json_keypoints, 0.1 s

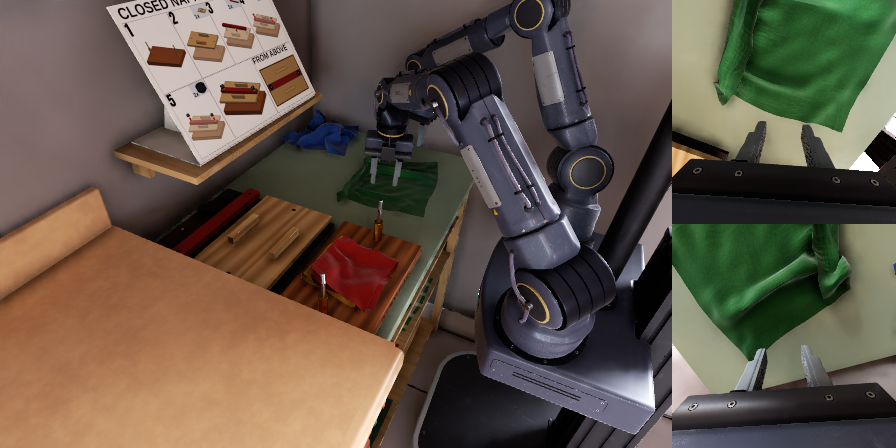R 486 -364 85, 3 -9 -100, 98 -21 5, 43. L 476 -117 85, 3 1 -100, -95 -31 -4, 44. Base. Camera 161 797 680, 35 -71 -61, -89 -45 1
{"right": {"points": [482.9, -353.4, 204.6, 455.6, -357.9, 83.6, 516.9, -371.1, 86.6]}, "left": {"points": [471.6, -118.9, 204.9, 445.3, -127.1, 83.8, 506.1, -107.6, 86.2]}, "base": [0.0, 0.0, 0.000]}

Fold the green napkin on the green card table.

{"right": {"points": [461.8, -361.0, 198.8, 433.9, -357.9, 78.0, 492.6, -380.1, 80.2]}, "left": {"points": [444.4, -125.2, 199.1, 420.8, -137.6, 77.8, 477.4, -108.3, 80.6]}}
